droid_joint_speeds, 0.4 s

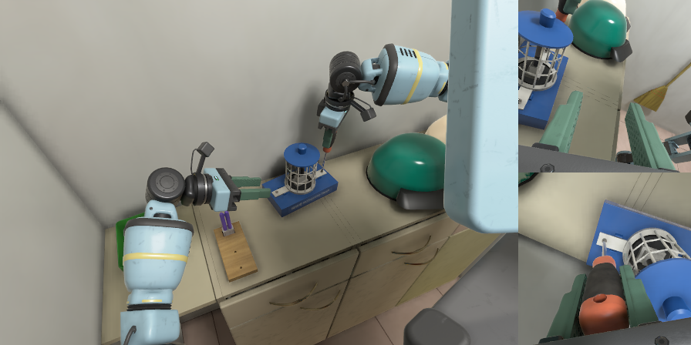R joints 121 28 -94 76 -85 91 -158, 591 -182 190, 10 -3 -99, -42 90 -7, 31. L joints 87 34 -54 76 130 -80 -52, 535 93 218, -23 -90 -36, -96 15 24, 44. Torso joints 468. Base. Camera 168 308 690, 61 -36 -71, -56 -83 -6

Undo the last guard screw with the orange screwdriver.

[0.01, -0.01, 0.00, -0.03, 0.02, 0.02, 1.08, 1.00, 0.00, 0.00, 0.00, 0.00, 0.00, 0.00, 0.00, 0.60, 0.000, 0.000, 0.000, 0.000]
